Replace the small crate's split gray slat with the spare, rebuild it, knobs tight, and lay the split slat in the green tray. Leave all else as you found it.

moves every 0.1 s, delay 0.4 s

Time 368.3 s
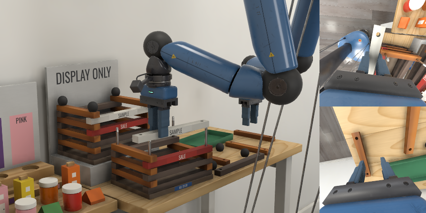C512 R592617735500600500432500426046e614544660 L501585569500600500433500574023e573547540

hold
hold
hold
hold
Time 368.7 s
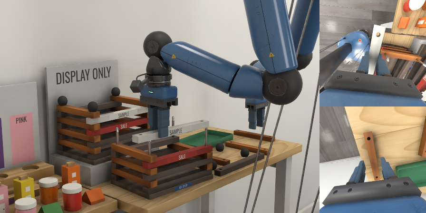C512 R598622740500600500432500426046e615542665 L501585569500600500433500574023e573547540

R500503500
R500507500
R500512499
R500516499
R500515500
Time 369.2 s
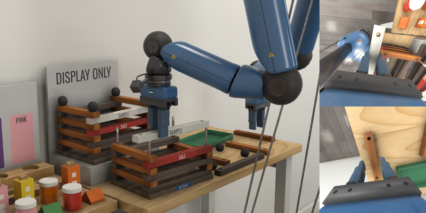C512 R598622740500600500432500426046e615542665 L501585568500600500433500574023e573547540

R500512500500499500460
R500508500500499500460
R500504500500500500460
R500502500
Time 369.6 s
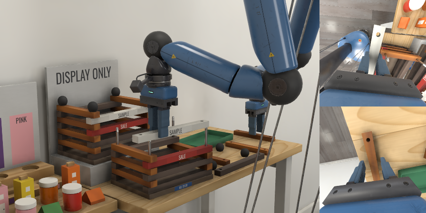C512 R598628740500600500432500426046e614542666 L501585568500600500433500574023e573547540

hold
R500500500500500500467
hold
hold
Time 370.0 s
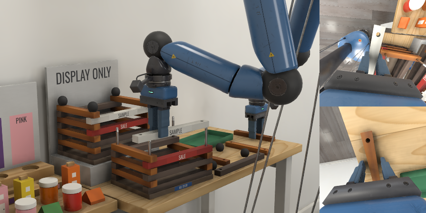C512 R598632740500600500433500426040e614540669 L501585569500600500433500574023e573547540

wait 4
R500492498
R497482495
R491470486
R484460476500501500500
